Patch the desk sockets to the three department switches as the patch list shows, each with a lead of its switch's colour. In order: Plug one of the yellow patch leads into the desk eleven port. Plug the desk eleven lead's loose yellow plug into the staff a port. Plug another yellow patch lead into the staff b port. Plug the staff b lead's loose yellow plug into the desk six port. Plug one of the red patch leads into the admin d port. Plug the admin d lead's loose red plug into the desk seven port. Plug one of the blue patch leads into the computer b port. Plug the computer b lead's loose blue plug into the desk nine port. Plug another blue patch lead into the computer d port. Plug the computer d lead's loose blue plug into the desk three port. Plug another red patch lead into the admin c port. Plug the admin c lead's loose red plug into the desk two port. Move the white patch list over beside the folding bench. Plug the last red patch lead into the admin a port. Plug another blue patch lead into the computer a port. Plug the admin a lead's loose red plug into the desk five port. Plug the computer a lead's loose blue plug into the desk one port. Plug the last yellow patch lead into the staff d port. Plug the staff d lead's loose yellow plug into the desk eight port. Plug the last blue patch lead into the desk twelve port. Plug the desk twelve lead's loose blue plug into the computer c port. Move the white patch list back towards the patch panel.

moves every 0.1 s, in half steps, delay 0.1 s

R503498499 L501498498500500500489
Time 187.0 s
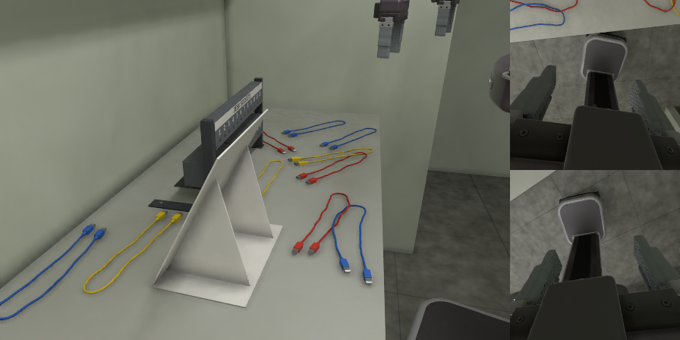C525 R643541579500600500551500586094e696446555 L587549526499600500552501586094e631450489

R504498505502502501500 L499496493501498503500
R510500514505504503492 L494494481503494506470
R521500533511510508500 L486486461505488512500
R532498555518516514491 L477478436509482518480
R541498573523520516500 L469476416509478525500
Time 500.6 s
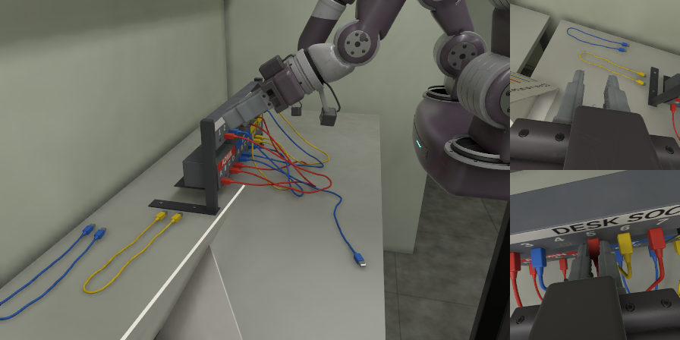C525 R491597539434574516524500597014e566498520 L490558420416553510511500599028e577469413

R474496507
R473498504
R472500506
R474502507
R474500507
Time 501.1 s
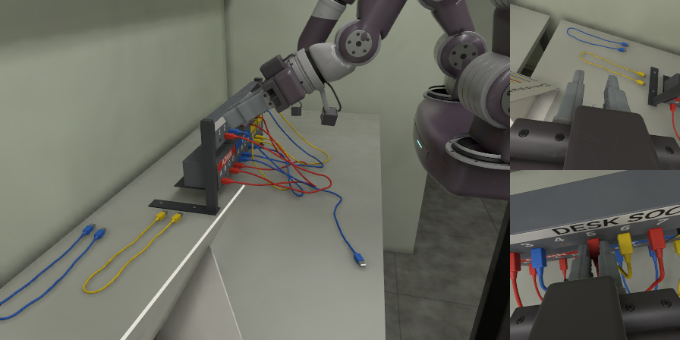C525 R491597539434574517524499597014e566498519 L491558419416553510511500599028e577469413

R474498507
hold
hold
R479498505
R485498503
R493498501
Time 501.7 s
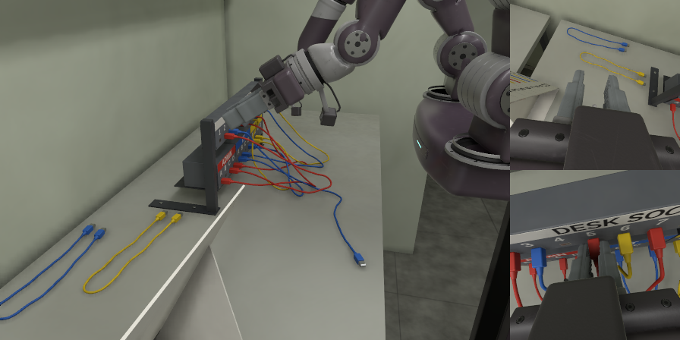C525 R491597539434574517524499597014e566498520 L490558420416553510511500599028e577469413

R498498499502500505510
hold
hold
hold
R505496498
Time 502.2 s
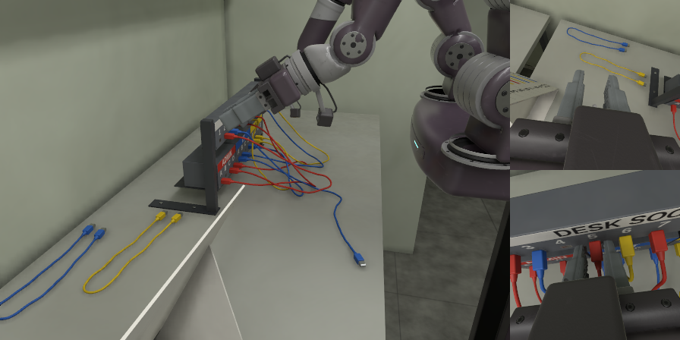C525 R490597539433572517524499597024e567498519 L489558420416554509511500599028e577469413

R505490498
R507482499
R513468498
R521454495499500497503
R540438489497500492500
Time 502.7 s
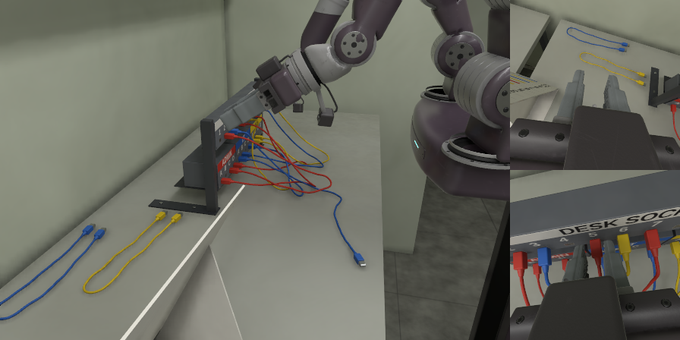C525 R492592538433572517524499597026e569495519 L489558420416553510511500599028e577469413

R558428485496500487500
R562428485494500486500
R555436486496500487500
R541456490498500487500
R526474493497500492500
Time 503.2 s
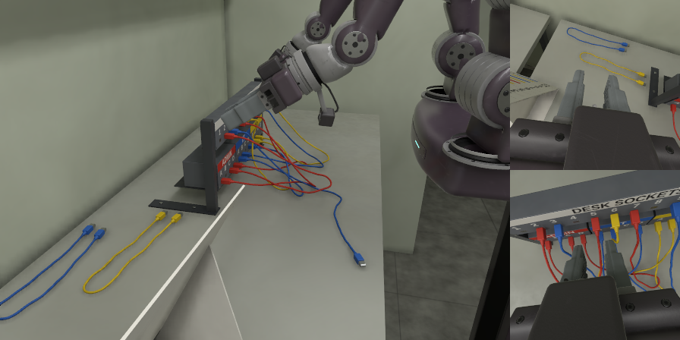C525 R506574535441579515524500597027e585479515 L490558420416553510511500599028e577469413

R513488498
hold
R503500499498498499500
hold
hold
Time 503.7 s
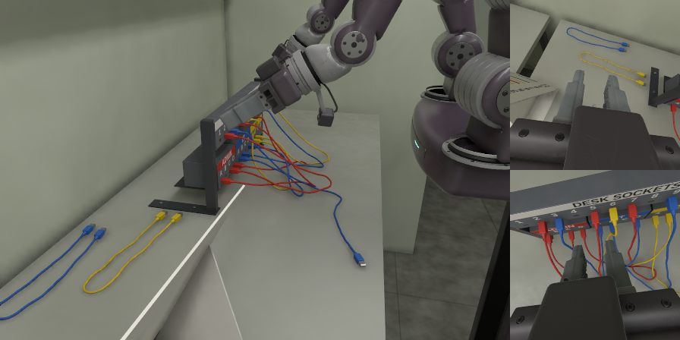C525 R508573534443581514524500597027e586474514 L489558420416553510511500599028e577469413

hold
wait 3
R502496501
hold
hold
hold
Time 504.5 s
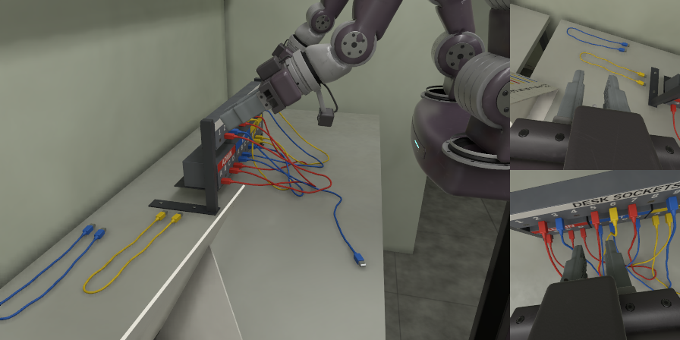C525 R508572534443581514524500597027e585474514 L489558420416553510511500599028e577469413

R507504490500494500500
R513512480500486500500
R520524461499474502500
R530536443498464504500
R537546429498454504500
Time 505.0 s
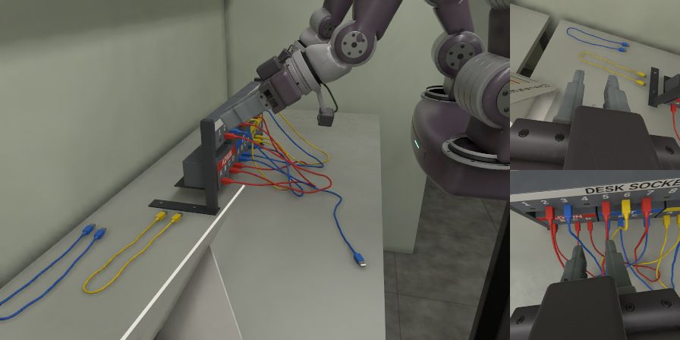C525 R511577528441580506510500600027e585474514 L489558420416553510511500599028e577469413

R541550422498448504500
R543552418498448504500
R544554419498448504500
R544554419498446504500
R546554420496446503500
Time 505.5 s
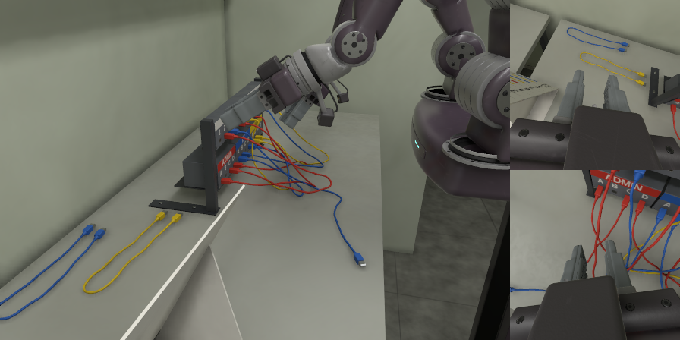C525 R521591507442579478464500593027e578479516 L489558420416553510511500599028e577469413

R548554421496446503500
R548552421495448504500
R548552421495448504500
R547552423496446503500
R550554422496446503500
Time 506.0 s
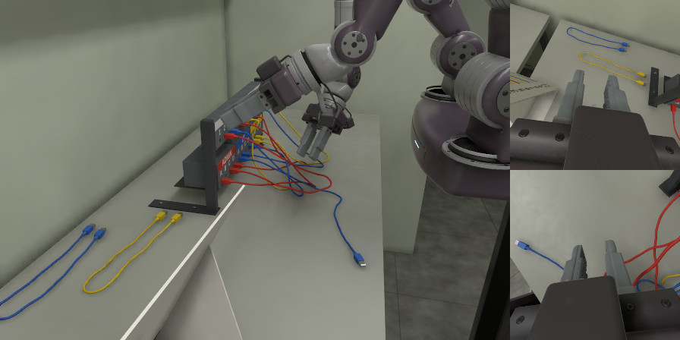C525 R533605486458576450424501565027e565491515 L489558420416553510511500599028e577469413

R550552425496448503500e449558473 Le502500501
R550552425496446503500
R550554425496446503500
R550554427496448503500
R550552429496448500500
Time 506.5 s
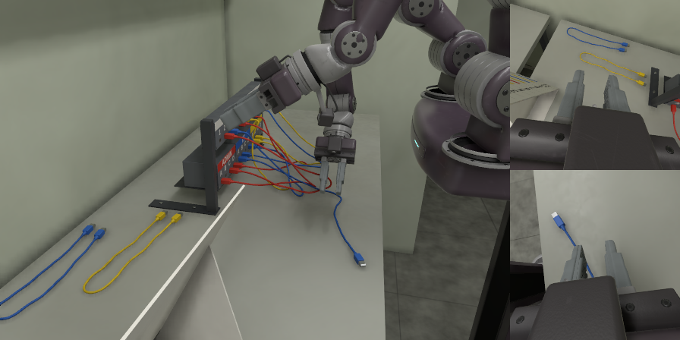C525 R546620466486574434402501521027e553507507 L489558420416553509511500599028e578469413

R548548435496452500500
R540542444496458503500
R530530459498468504500
R519518476499480502500
R510508489
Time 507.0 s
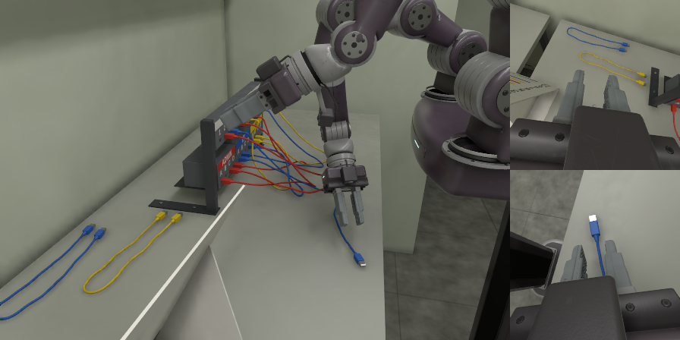C525 R556631451511572432401500484027e548520492 L489558420416553510511500599028e578469413

R505502498500498500500
R502500501
hold
hold
R502502496
R503506490
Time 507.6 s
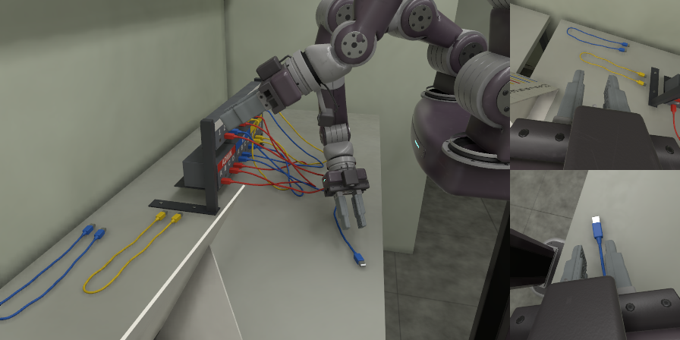C525 R557632450513572432402500482027e548521491 L489558420416553510511500599028e578469413

R503512481
R503518472
R506524467
R505528469
R503528477
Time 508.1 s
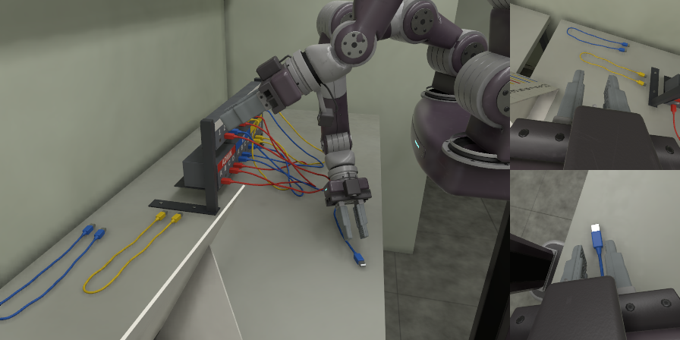C525 R557636444513572432402500482027e548526484 L489558420416553510511500599028e578469413

R503526486
R503522495
R503518499
R503512499
R503506499
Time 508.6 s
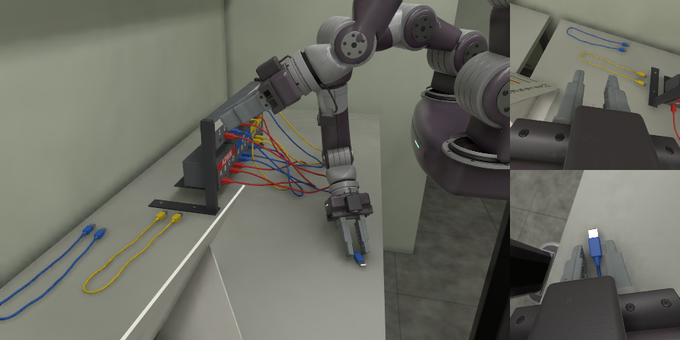C525 R558643440513572432402500482027e548533480 L489558420416553510511500599028e577469413

hold
hold
R502502496
R504500493500500500473
R504500493500500500500
